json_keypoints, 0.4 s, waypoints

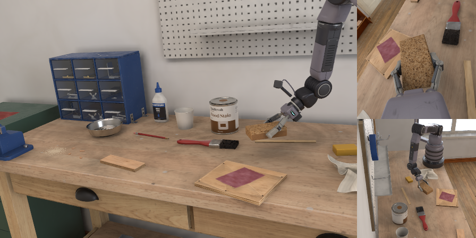R 448 213 91, 18 78 -60, 97 -24 -3, 61. Camera -445 760 477, 91 -28 -30, -32 -94 -9
{"arm": {"points": [426.2, 119.4, 163.4, 408.3, 222.9, 92.6, 486.8, 203.2, 90.3]}}

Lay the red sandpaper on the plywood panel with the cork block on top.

{"arm": {"points": [386.4, 234.9, 140.2, 335.5, 325.6, 70.4, 406.2, 337.2, 70.7]}}
